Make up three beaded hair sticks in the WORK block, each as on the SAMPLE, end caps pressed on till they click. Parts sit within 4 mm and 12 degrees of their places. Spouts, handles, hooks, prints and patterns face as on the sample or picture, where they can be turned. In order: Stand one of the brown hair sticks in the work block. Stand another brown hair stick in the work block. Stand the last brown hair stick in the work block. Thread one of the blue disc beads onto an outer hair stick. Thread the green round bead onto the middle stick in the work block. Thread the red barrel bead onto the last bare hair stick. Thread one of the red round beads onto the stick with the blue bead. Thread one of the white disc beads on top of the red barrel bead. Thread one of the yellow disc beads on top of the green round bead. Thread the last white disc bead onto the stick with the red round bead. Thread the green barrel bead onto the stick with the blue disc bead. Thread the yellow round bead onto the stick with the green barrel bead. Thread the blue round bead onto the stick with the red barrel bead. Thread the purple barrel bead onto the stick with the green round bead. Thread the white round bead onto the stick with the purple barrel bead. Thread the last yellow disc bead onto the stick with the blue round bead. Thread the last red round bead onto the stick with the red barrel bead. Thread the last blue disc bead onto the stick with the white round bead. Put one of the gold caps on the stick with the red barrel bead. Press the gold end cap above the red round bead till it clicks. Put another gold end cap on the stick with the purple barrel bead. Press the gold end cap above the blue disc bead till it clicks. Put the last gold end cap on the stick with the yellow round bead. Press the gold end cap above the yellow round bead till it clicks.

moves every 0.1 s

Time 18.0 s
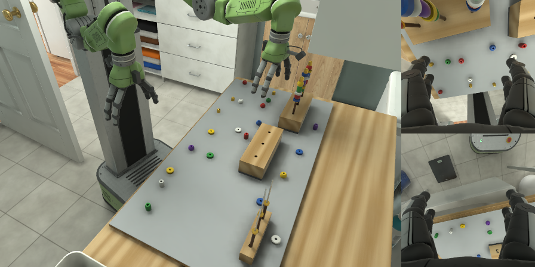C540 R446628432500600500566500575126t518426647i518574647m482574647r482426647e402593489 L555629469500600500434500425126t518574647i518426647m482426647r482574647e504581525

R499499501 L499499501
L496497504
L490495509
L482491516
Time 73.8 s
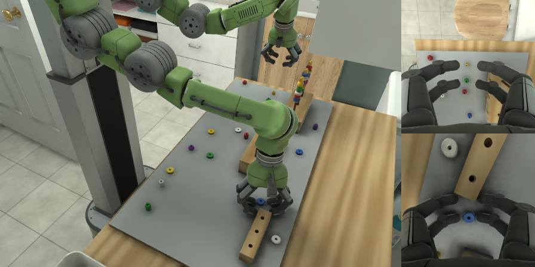C540 R536659365499598481400500504028t518478631i518522631m482522630r482478630e467582408 L569626502514596526589500454026t518521631i518479631m482479631r482521631e491591510

R498502501
Rt500504500i500497500m500498501r500502501
Rt500506500i500495500m500496501r500504501
Ri500495500m500496501r500504501
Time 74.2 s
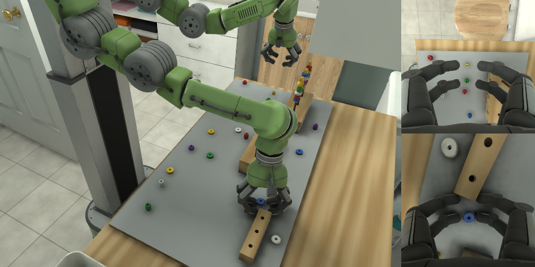C540 R536659365499598481400500504020t518482631i518519631m482519630r482481630e467582408 L569626502514596526589500454026t518521631i518479631m482479631r482521631e491591510

Rt500503500i500496500m500496501r500505501
Rt500504497i500491495m500492496r500508496
Rt500510493i500482489m500482490r500518490
Rt500514490i500476483m500476484r500524484 L499499500
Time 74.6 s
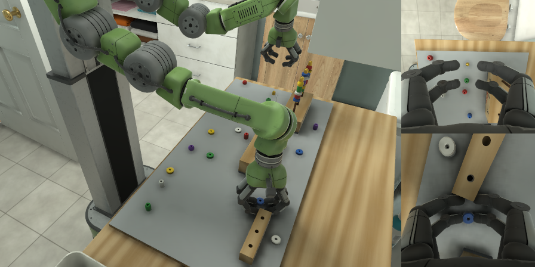C540 R535660365499598482400500505007t518491626i518514629m482515628r482484628e467582408 L568625502514596526589500454026t518521631i518479631m482479631r482521631e491591510

Rt500508495i500480487m500480488r500520488
Rt500491506i500503502m500501503r500500503
Rt500488509i500505503
Rt500489507i500506503m500501503r500500503
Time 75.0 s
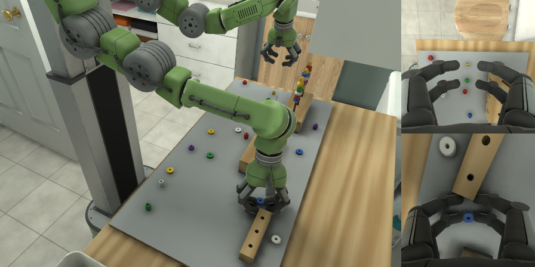C540 R536659366499598481400500505015t518484631i518515631m482517630r482483630e467582408 L568625502514596526589500454026t518521631i518479631m482479631r482521631e491591510

Rt500497502m500500502r500501502
Rt500501499i500502501m500499502
Ri500500499
Ri500499499m500498501
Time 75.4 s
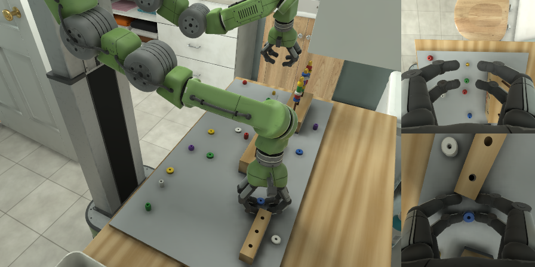C540 R536659366499598482400500504017t518484631i518517631m482518631r482484631e468582408 L568625502514596526589500454026t518521631i518479631m482479631r482521631e491591510

R498501500i500498499m500498501
R498495499m500497501r500501501
R499487499
R499477500499502500500m500497499r500502499
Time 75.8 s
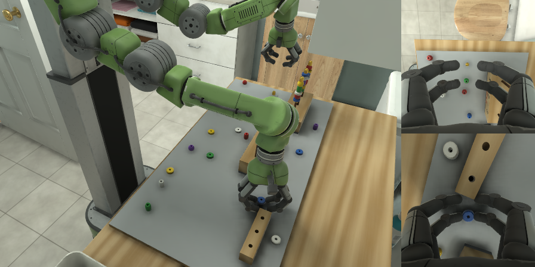C540 R536656365499598482400500505017t518484631i518517631m482517633r482483633e467581409 L569626502514596526589500454026t518521631i518479631m482479631r482521631e491591510

R498469501499503500500
R498460503500506500500m500497498r500503498
R498453505500509500500m500497498r500503498
R498450510500510500500m500497498r500503498
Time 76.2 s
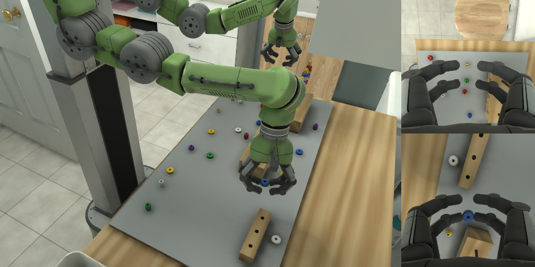C540 R536641366498598481401501513016t518484631i518516631m482517632r482483632e466577410 L569625502514596526589500454026t518521631i518479631m482479631r482521631e491591510

R498451517500510501500m500497498r500503498
R499454524500510501500r500504497
R499458530501510501500m500497497
R499464536501510501500
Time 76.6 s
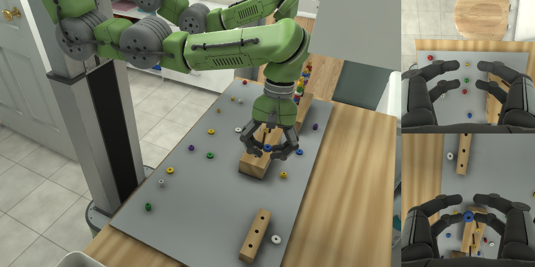C540 R535619378495598482404501529016t518484631i518516631m482517631r482484631e466570414 L569626502514596526589500454026t518521631i518479631m482479631r482521631e491591510

R499469542500510501500e502481516
R499473544500510501500m500496498r500504498
R500477543501510500500
R499490535501508501500
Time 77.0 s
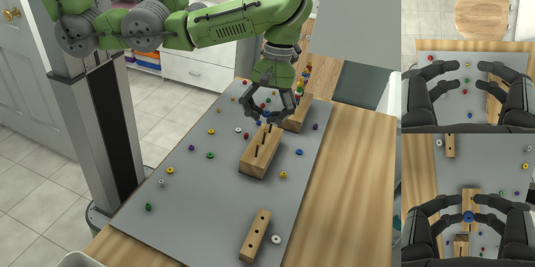C540 R535609396493598483410501543016t518484631i518516631m482517630r482484630e466563421 L569626502514596526589500454026t518521631i518479631m482479631r482521631e491590510

R499499523501506501500m500495498
R499503511
hold
R499500500500500500500m500495499
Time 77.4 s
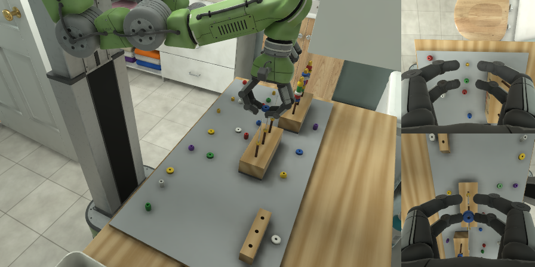C540 R535610400491598483411500546016t518484631i518516631m482517630r482484630e466563424 L569626502514596526589500454026t518521631i518479631m482479631r482521631e491590510

hold
Rr500505499
hold
R498499500m500494498
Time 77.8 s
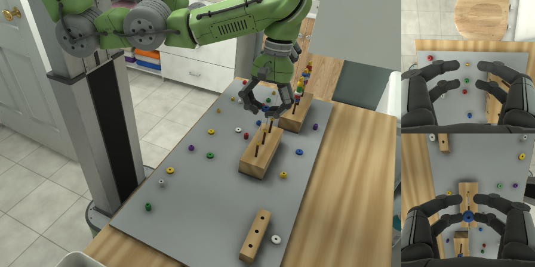C540 R535610400491598483411500546016t518484631i518516631m482516631r482484631e466563424 L569626502514596526589500454026t518521631i518479631m482479631r482521631e491590510

Rr500505498
hold
R497502496
R494504493m500495497
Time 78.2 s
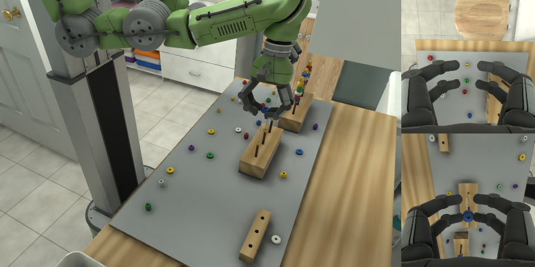C540 R535610399491598483411500546016t518484631i518516631m482516631r482484631e466563423 L569626502514596526589500454026t518521631i518479631m482479631r482521631e491590510

R493506492r500506497
R494506493
R496506496
R498506498m500494497
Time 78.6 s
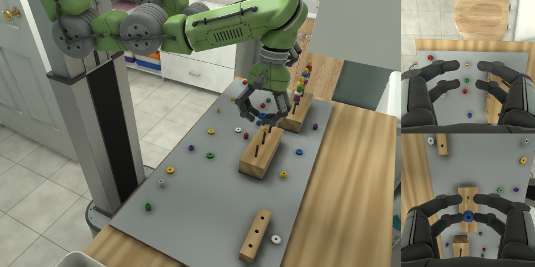C540 R533613397491598483411500546015t518484631i518516631m482516631r482484631e464566422 L569625502514596526589500454026t518521631i518479631m482479631r482521631e491590510

R499506499
R499505500r500506497
R499508501
R498513501
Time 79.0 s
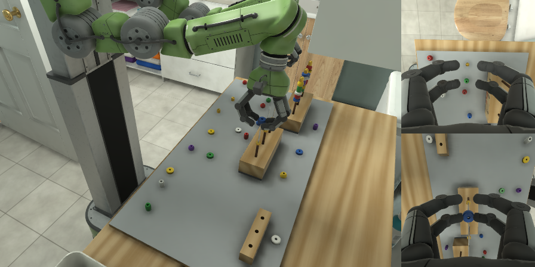C540 R533617397491598483411500546015t518484631i518516631m482516631r482484631e464568422 L569626502514596526589500454026t518521631i518479631m482479631r482521631e491590510

R498519500
R499523500
R499525500
R499524500
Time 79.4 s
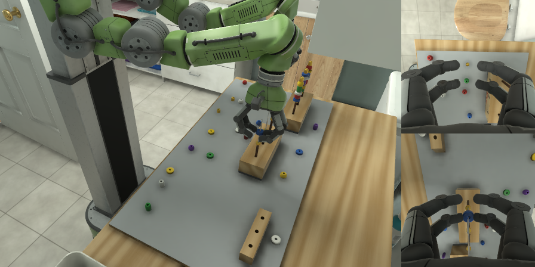C540 R533627396491598483411499546015t518484631i518516631m482516631r482484631e464573423 L569626502514596526589500454026t518521631i518479631m482479631r482521631e491590510

R499521500
R499517500t500498500i500502500m500496497r500504497
R499509500t500495500i500505500m500500497r500500497
Rm500501497r500499497
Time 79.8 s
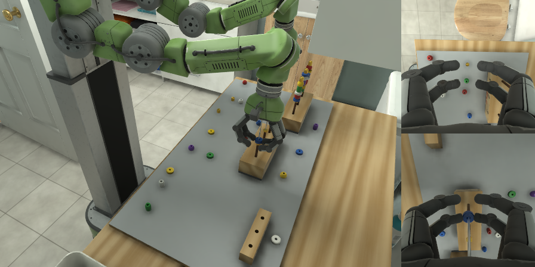C540 R534633396491598483411500546022t518481631i518519631m482517629r482483629e463577423 L569626502514596526589500454026t518521631i518479631m482479631r482521631e491590510

Rm500501498r500499498
Rm500501499r500498499
Rm500502500r500498500
Rm500502501r500498501
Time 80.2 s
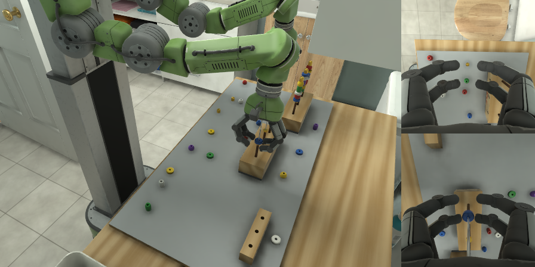C540 R533633396491598483411500546025t518479630i518521631m482519628r482481628e463577423 L569626502514596526589500454026t518521631i518479631m482479631r482521631e491590510

Rm500502502r500498502
Rm500502502r500498502
hold
hold
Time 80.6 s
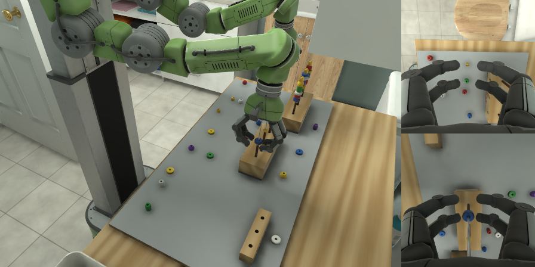C540 R533633396491598483411500546025t518479631i518521631m482521630r482479630e463577423 L569626502514596526589500454026t518521631i518479631m482479631r482521631e491590510

hold
hold
R498499500
hold
R498499500
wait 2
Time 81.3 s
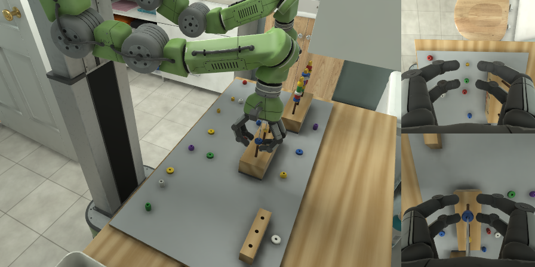C540 R533633396491598483411500546025t518479631i518521631m482521630r482479630e463577423 L569626502514596526589500454026t518521631i518479631m482479631r482521631e491590510

R499489500 L497506497
R499477500 L495515493
R499463500 L492526489
R496457499t500499500i500501500m500501500 L490535486500500500500
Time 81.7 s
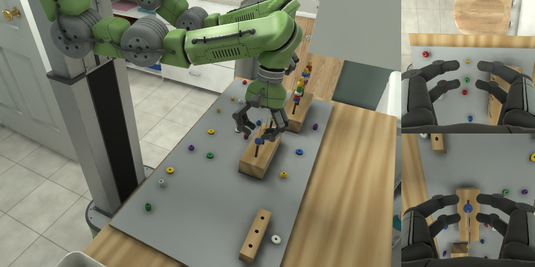C540 R533622396491598483411500546025t518479630i518521631m482521630r482479630e463573423 L566634499513596526589500454026t518521631i518479631m482479631r482521631e489594509

R487478493500499500500 L489538484
R476506486500498500500i500501500 L489537484
R467525483500498500500 L491529488
R462531485500498500500 L493519491
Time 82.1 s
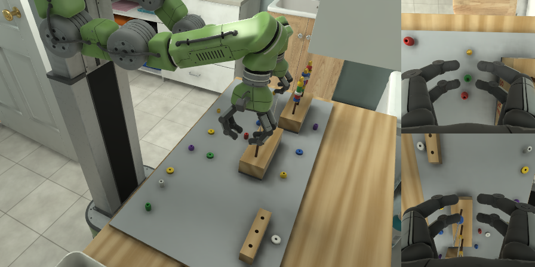C540 R523625391492598483410501544027t518478630i518522631m482522630r482479630e456575422 L563649493513596526589500454026t518521631i518479631m482479631r482521631e485600509

R458532490500497501500 L496509495
R456530495500497501500
R454528499500498500500e458515509 L499499501e501501500
R452525502500498500500 Le502503499
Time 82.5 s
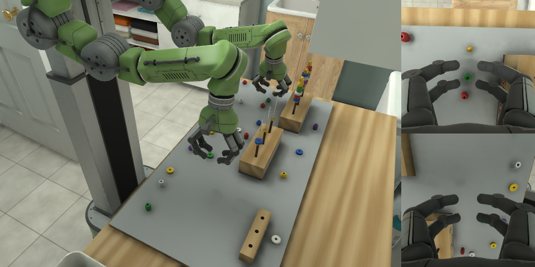C540 R506637388493598483409500540027t518478630i518522631m482522630r482479630e438584425 L562650492513596526589500454026t518521631i518479631m482479631r482521631e485601509

R451522505500497501500
R450521506499497501500
R451520507500498500500
R453520507500498501500
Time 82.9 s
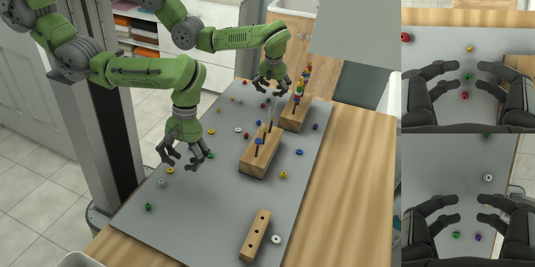C540 R485646391494598482407501537027t518478630i518522631m482522630r482479630e417588431 L562650492513596526589500454026t518521631i518479631m482479631r482521631e485601508

R462516506500498501500
R474510504
R486505502
hold
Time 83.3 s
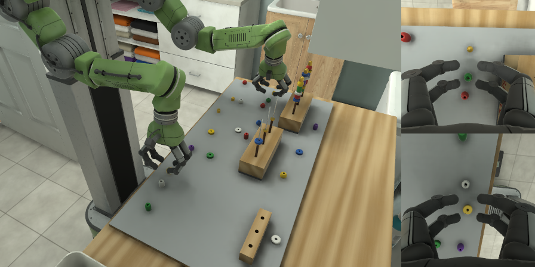C540 R473651392494598482406500535027t518478630i518522631m482522630r482479630e407589436 L562650492514596526589500454026t518521631i518479631m482479631r482521631e485601508

hold
hold
L499505500
L499511501
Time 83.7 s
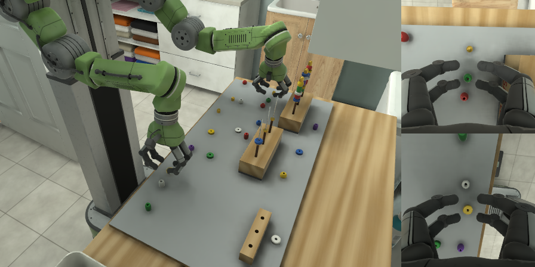C540 R473651392493598482406500535027t518478630i518522631m482522630r482479630e407589436 L562652492513596526589500454026t518521631i518479631m482479631r482521631e485602508

L500514501
L500513500
L500512500
L499510501
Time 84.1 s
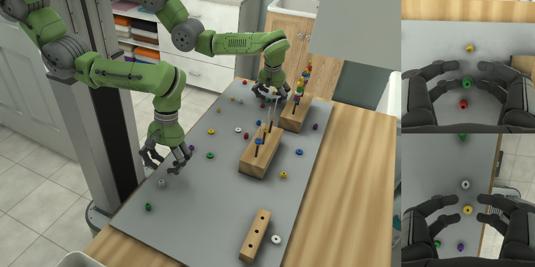C540 R473651392493598482406500535027t518478630i518522631m482522630r482479630e407589436 L563658492513596526589500454026t518521631i518479631m482479631r482521631e485603509

L499505500
hold
hold
L499500501t500497500i500503500m500503500r500497500
Lt500495500i500505500m500505500r500495500
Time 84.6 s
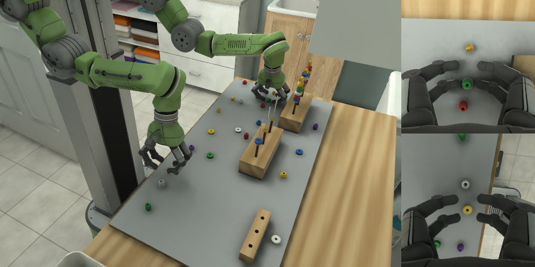C540 R473651392493598482406500535027t518478630i518522631m482522630r482479630e407589436 L563659492514596526589500454025t518520631i518480631m482480630r482520630e485603509

Lt500495500i500505500
Lt500499500i500501500m500501500r500499500
Lt500496497i500509495m500508496r500492496
Lt500489493i500518489m500518489r500482489
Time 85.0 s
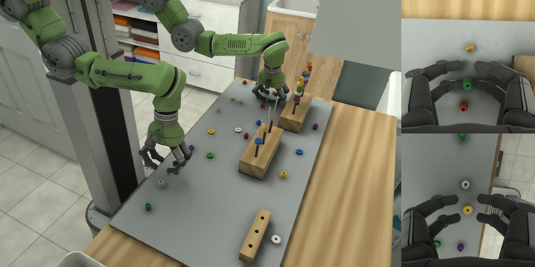C540 R473651392493598482406500535027t518478630i518522631m482522630r482479630e407589436 L563659492513596526589500454014t518516630i518485630m482484630r482516630e485604509

Lt500485490i500524483m500525483r500475483
Lt500491494i500514491m500520487r500479487
Lt500506505i500490507m500499503r500501503
Lt500507506
